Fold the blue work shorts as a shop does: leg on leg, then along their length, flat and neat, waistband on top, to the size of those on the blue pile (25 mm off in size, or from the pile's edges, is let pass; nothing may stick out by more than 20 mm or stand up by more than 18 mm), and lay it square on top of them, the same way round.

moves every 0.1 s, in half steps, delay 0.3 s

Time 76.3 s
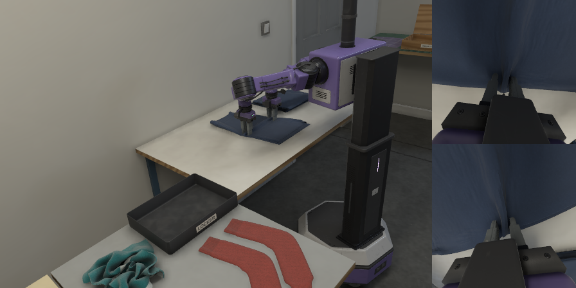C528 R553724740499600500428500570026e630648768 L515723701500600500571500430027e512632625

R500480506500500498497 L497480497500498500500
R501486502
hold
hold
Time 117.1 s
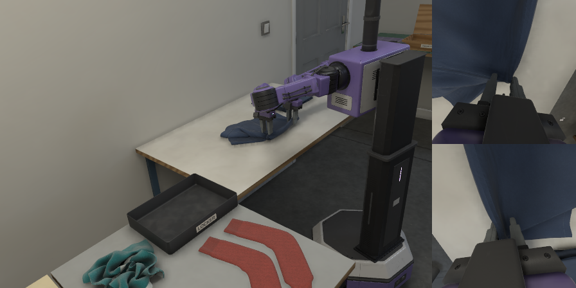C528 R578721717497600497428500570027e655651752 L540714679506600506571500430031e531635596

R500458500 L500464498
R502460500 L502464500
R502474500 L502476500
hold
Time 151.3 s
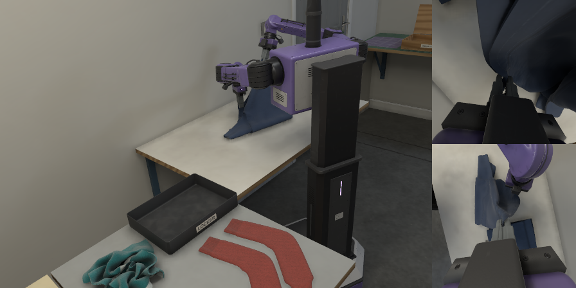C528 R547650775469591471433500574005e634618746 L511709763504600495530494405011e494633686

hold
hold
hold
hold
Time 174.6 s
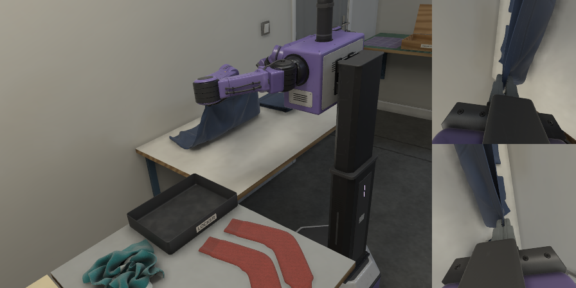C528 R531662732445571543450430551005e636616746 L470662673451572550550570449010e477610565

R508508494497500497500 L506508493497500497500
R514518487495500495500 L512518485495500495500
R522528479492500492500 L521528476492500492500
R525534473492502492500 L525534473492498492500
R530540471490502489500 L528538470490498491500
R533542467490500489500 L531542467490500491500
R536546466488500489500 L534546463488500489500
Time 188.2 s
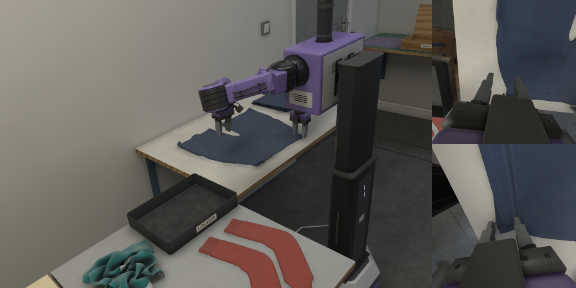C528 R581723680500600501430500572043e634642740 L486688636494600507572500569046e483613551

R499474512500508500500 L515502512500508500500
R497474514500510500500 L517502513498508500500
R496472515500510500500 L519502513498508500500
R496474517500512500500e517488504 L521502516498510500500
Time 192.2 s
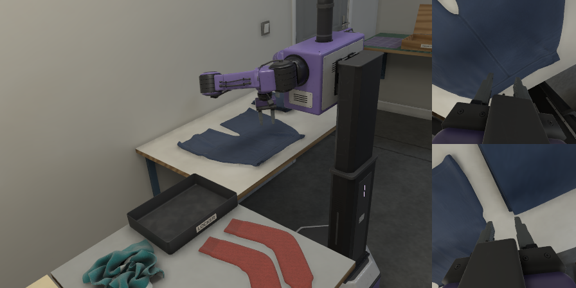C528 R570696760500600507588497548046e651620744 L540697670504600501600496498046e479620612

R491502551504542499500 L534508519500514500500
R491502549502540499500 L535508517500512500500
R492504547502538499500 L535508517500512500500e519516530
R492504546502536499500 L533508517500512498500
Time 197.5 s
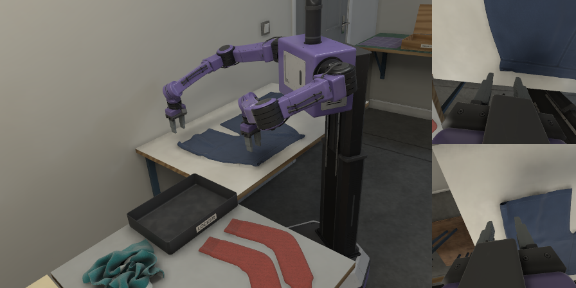C528 R429698678497599512571493570046e498620715 L518701619505600505571493570046e526625536

hold
R499510504490500506524 L502508500
R499522510480500513500 L502518500
R497540518473500518500 L503528503
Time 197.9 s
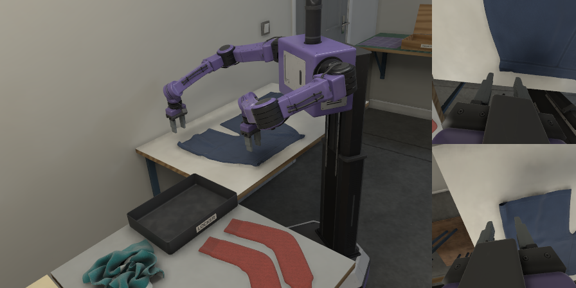C528 R429698678497599512571493570046e498620716 L518701619505600505571493570046e526625536

R497554520470500521500 L505536503
R498568516475500518500 L505538503500502500500
R498578510480500513500 L504540501e505526505
R499582504 L504536501e507530504
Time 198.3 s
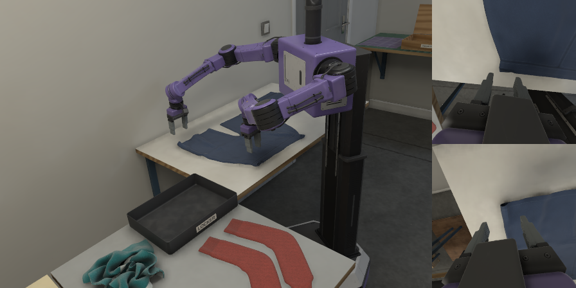C528 R429700679494600507571500570070e501621720 L518703619505600505571493570046e526626537

R500580502 L504532501e505524503
R500558500 L502520500e503516503
L502512500
hold
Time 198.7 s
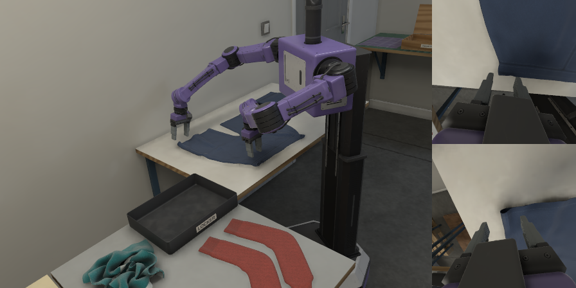C528 R428713682484598493571516569070e504626724 L519710620505600505571493570046e527630538

hold
hold
hold
hold
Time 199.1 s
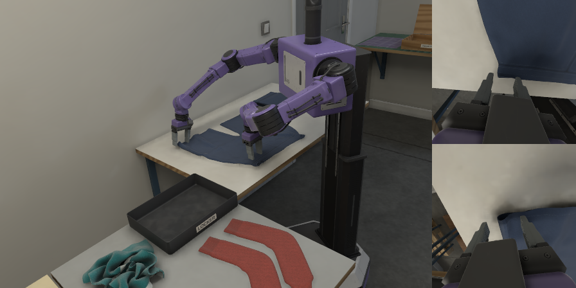C528 R428720682484598492571517569070e504629722 L519712620505600505571493570046e527632538

R500506500
R500512500
R500516500
R500512500
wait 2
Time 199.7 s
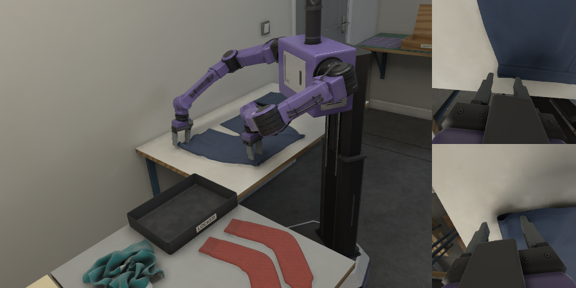C528 R428721682484598492571517569070e503629721 L519712620505600505571493570046e527632538

hold
R505502505
R512502511
R520502520
R527502525
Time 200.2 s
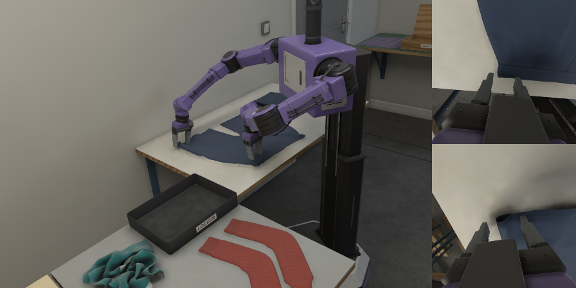C528 R428722682484598492571517569070e503630721 L520712620505600505571493570046e527632538

R529502530
R533502533e530496537
R529502530
R527502525
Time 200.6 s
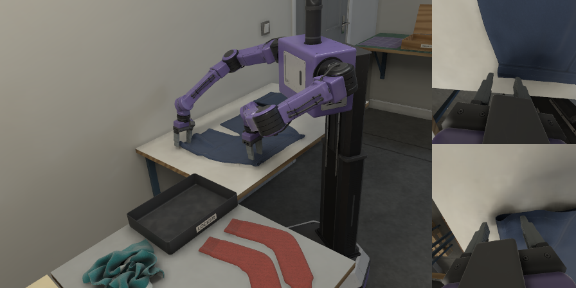C528 R430722684484598492571517569070e505629723 L519712620505600505571493570046e527632538

R518502517
hold
hold
hold
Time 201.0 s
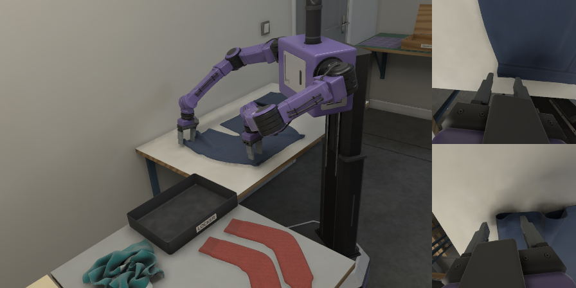C528 R435722688484598492571517569070e509628728 L519712620505600505571493570046e527632538

hold
R500490500502498499482 L500510500
R498480501506500493500 L500522500
R494476499512500486500 L500534500
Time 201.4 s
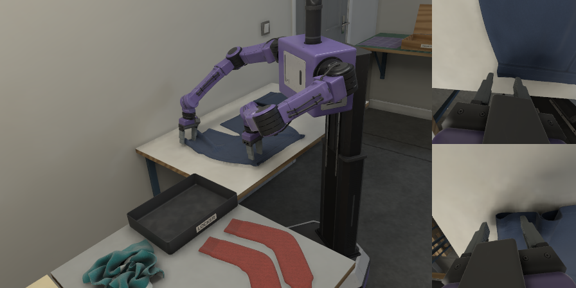C528 R436722689484598492571517569070e510628729 L519712620505600505571493570046e527632538

R493482496516500477500 L500536500
R493496496519500474500 L500536498
R495506497517500473500 L500532500e507522504
R496514499514500479500 L500526500
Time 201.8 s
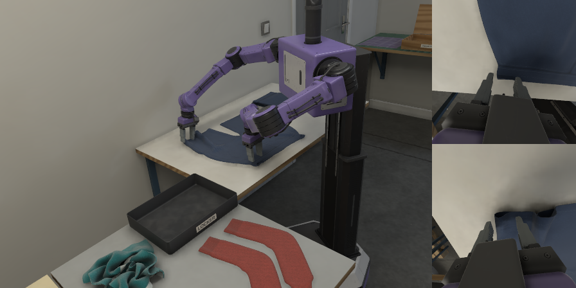C528 R436720690488599495571512569052e509627729 L519716620505600505572493570046e528633539

R498514500510500486500 L500520500
R500512500 L500512500
hold
hold
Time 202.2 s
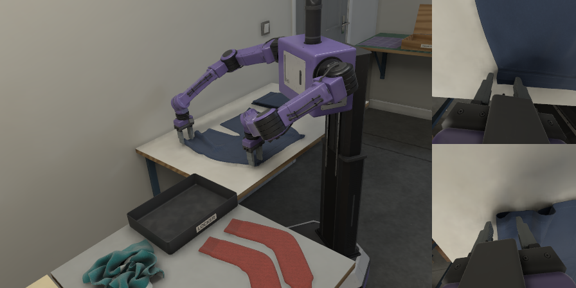C528 R435721689502600504572496570052e503628720 L519721620505600505571493570046e528636540

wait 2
R500502502 L494498507
R500504502 L489498512
R498508501499500498500 L489504512
R498510501 L492512508
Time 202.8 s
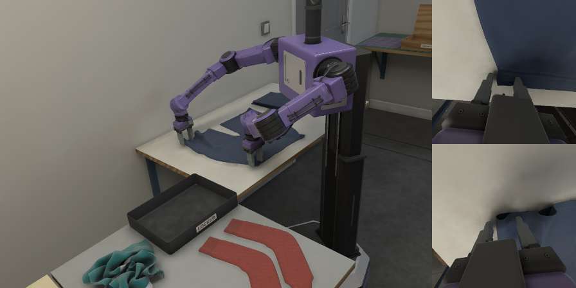C528 R435722689504600506571493570052e501629717 L519722620505600505571493570046e529637540

R498510501 L502514499
R500510500 L506512491
R500508500 L509510490
R500508498 L506510491
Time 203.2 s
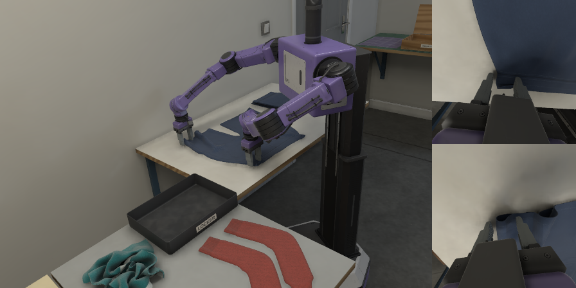C528 R435723690504600506571493570052e501630717 L518722622505600505571493570046e528638542

R500506500 L503508497
hold
L500504498
hold
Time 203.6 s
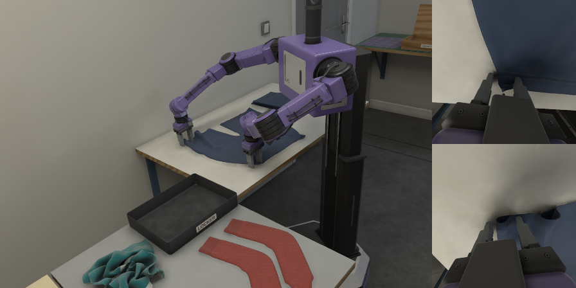C528 R435724690505600505571493570052e500630716 L519724621505600505571493570046e529638541

L500504498
hold
R503504503500500500494 L504504501500500500494
R510504509 L509504506e503510505
R517504515500500498494 L514504512500500500494
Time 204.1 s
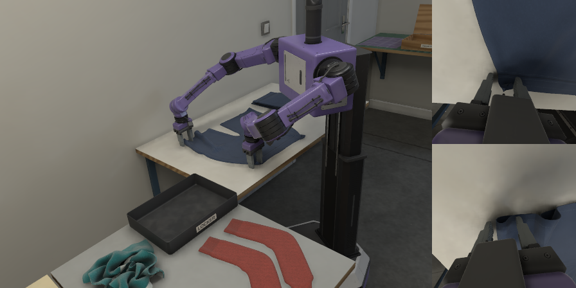C528 R435724690504600505571493570052e501630716 L519724621505600505571493570046e529638541

R520504520 L517504515500500500494
R520504520500500498494 L517506515498500500494
R518504519 L515506514498500500494
R513504514500500500494e509504515 L512506509498502500494
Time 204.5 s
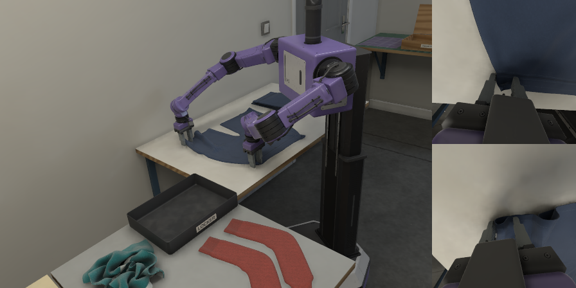C528 R436724690504600505571494570040e501630717 L520724621505600506571493570034e529639541

Re508506510 L509506506500502500494
R503504505500500498494 L505506503500500500494
L502506500500500500494
R500504502500500500494 L502506500500500500494
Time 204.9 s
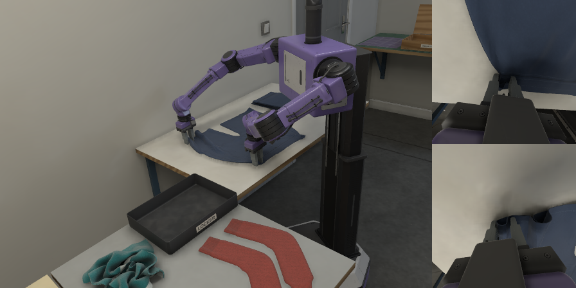C528 R438724693504600505571494570029e503629720 L522724623505600505571493570022e529639543

L500508500
R498504500500500500494 L500508500500500500495
hold
R496504499500500500496 L500508500500500500496
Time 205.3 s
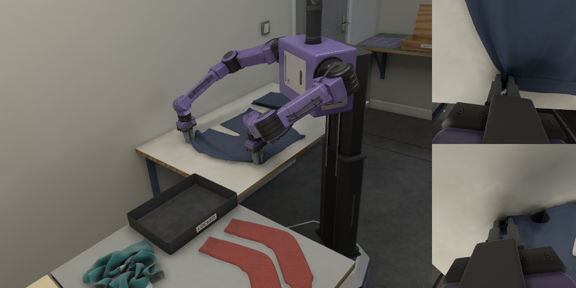C528 R439724693505600505571493570017e503630721 L522724624505600505572493569015e528639543

hold
R498504500500500500497 L500508500498500500496
hold
L500508500498500500504
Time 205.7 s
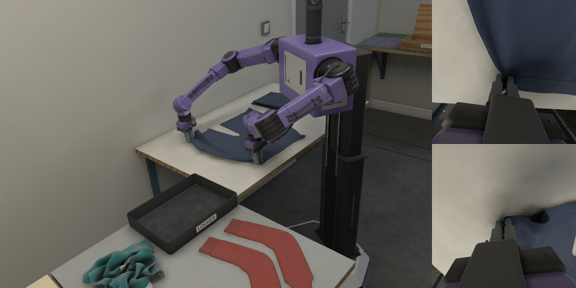C528 R439724694505600505571493570009e503630721 L522724624505600505572493569013e528639543

hold
R498500500500500502497 L500506500
R498490500 L500502500
R500476500501500504500 L502498500
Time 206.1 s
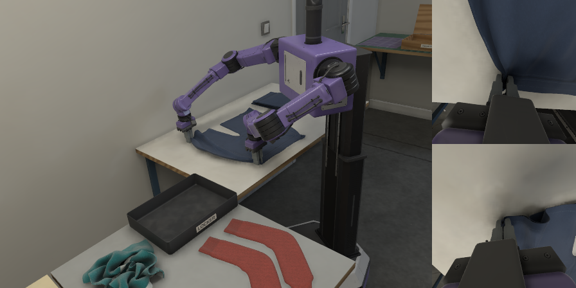C528 R439724693505600505571493570007e503630721 L522724624505600505572493569012e528639543

R501462502 L505492503500500500492
R507450506500500506500 L509486506
R510444509500500508500 L510482509500500500496
R515436514501500513500 L514478512e497494505
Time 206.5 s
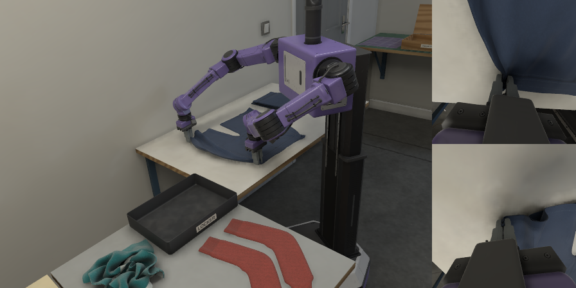C528 R438723693504600506571493570006e504629722 L522724624505600504572493570011e528639543

R520428520498500516500 L517476515499500498500e495494511
R527422523497500520500 L520472520497500497500e493492519
R532416529494500525500 L523470522495500497500
R539414535491500527500 L527468525493500496500
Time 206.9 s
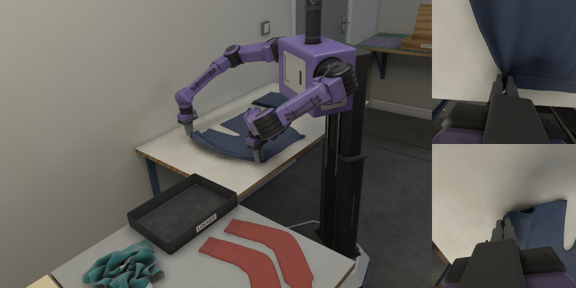C528 R440714695499600506572497570006e507624727 L524721625505600504572493570011e527638544

R542412538489498526500 L528468526493500496500
R547414541490498524500 L528466526492500498500
R551416544490498522500 L527466523492500498500
R554418549491500520500 L525466523492500498500e489482534
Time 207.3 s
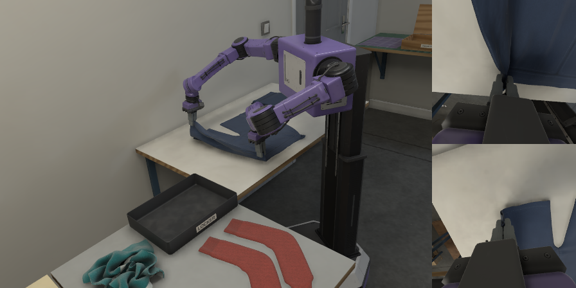C528 R445700700485599503571509570006e518618739 L527716629507600502571494570011e526636547

R555420551491500518500 L525468523492502498500
R555424551491500518500 L523468522
R555430551492498516500e618480524 L522470520494502500500e493486521
R554438549492498515500 L520472518494500500500e493482529
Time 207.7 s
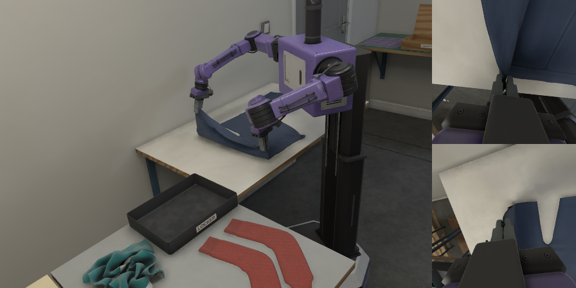C528 R453687707473596497569521569006e535613749 L531711632508600497571496570011e524632553

R548444547495498513500 L519476515
R538458537496500509500 L514482512496500501500
R523474524 L508488508
hold
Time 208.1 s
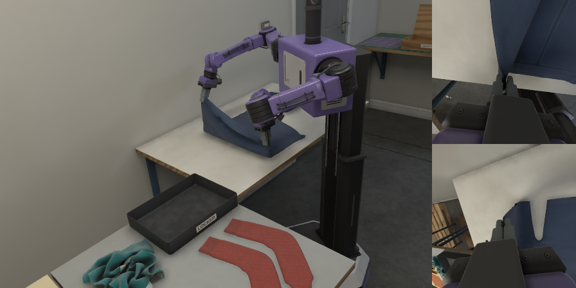C528 R462676715464593493566531569006e554610753 L535706636508600494572498570011e523630558

hold
hold
hold
hold
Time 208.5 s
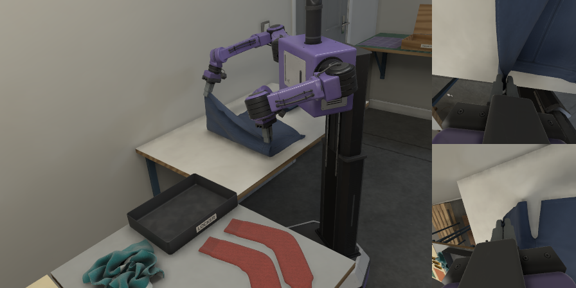C528 R466672718461592491565534568006e564609754 L536704637507599493572500570011e522628561

hold
hold
hold
hold
hold
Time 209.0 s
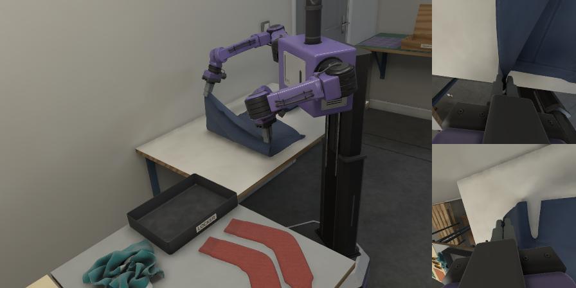C528 R466672719461592491565534568006e564609754 L536704637507599493572500570011e522628561

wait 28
R500498500
R498498500 L497500497 B499500500
R492498498 L493500496 B497500500
R486498497 L487500495 B494500500
R483498496 L483500496 B491500500
R477498494 L477500494 B489500500
R473498493 L473500493 B488500500
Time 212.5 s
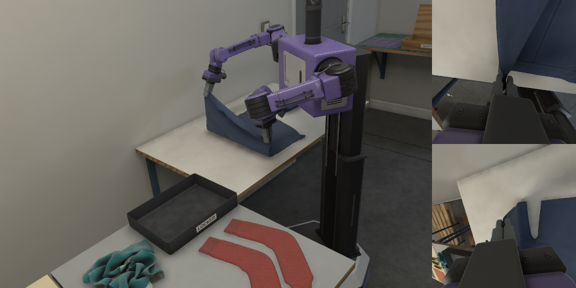C528 R466672719462592491565534568006e564609754 L536704637507599493572500570011e522628561

R467498492 L467500492e501502488 B486500500
R461500490 L464500489e501502488 B485500500
R459498490 L462500488e502502486 B484500500
R459498490 L462500488e501502488 B484500500
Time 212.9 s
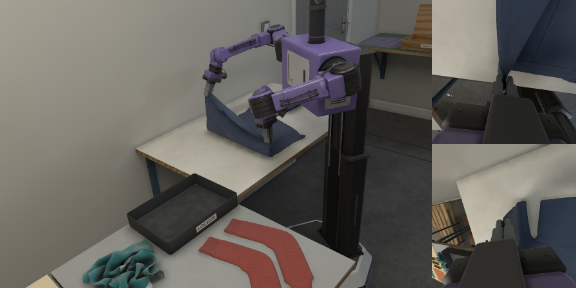C528 R466672719462592491565534568006e564609755 L537704637507599493572500570011e526627561

R460498488 L459500490e501500488 B484500500
R462498488 L461500490e501504494 B485500500
R463498491 L463500491 B486500500
R467500492 L468500490 B487500501
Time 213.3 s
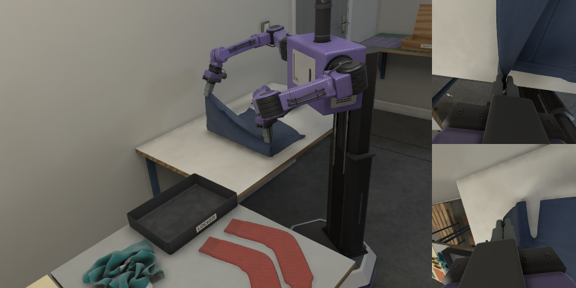C528 R466672719462592491565534568006e564610756 L537704637507599493572500570011e533627560

R471500493 L471500491 B489500501
R477500494 L475500492 B491500500
R481498493 L481500495 B494500500
B496500500
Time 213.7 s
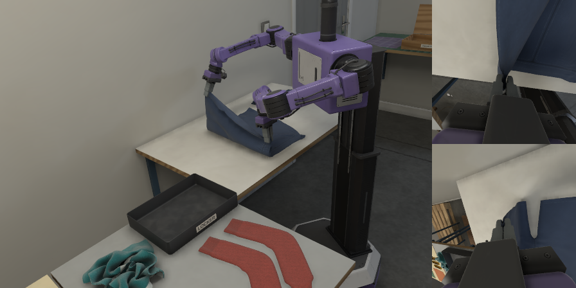C528 R466672719462592491565534568006e564611757 L537704637507599493572500570011e539628560

L494500499
R497500497 L499500498 B500500499
B500500498
B500500497
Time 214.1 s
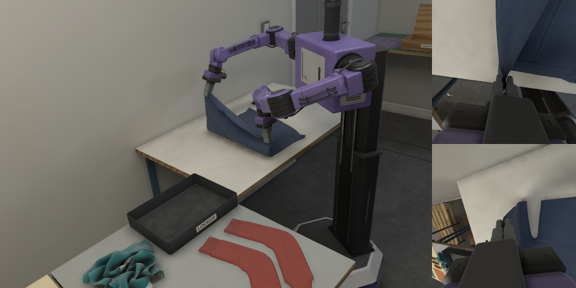C528 R466672718461592491565534568006e563611757 L536704637507599493572500570011e541627561

R499500498 B500500496
R499498496500498500500 L501500496500498500500 B500500494
R496498493 B500500493
R494498490 L500500494 B500500492
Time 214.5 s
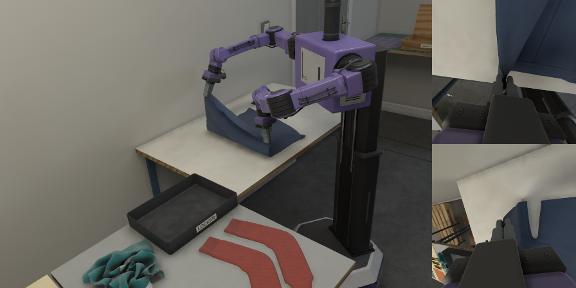C528 R465672718461592491565534568006e563611757 L536704637507599493572500569011e541627561

R491498485500498500500 L500500492500498500500 B500500492
R490500483500496500500 L501500490500496500500 B500500490
R487500478 L501500488 B500500489
R487500478500494500500 L499500487500494500500e502502486 B500500488
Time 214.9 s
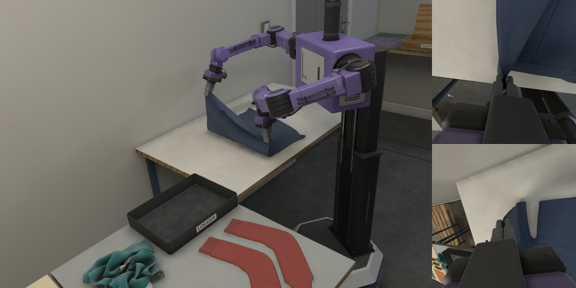C528 R467672720461592492566534567006e565611757 L536704638507599493573500569011e540627561

R484498475 L500500485498494500500e502504486 B500500488
R483498471500494502500 L500500485498494500500 B500500487
R481498468500494502500 L500500484500494500500 B500500486
R480498466500494500500 L499500481500494500500 B500500484
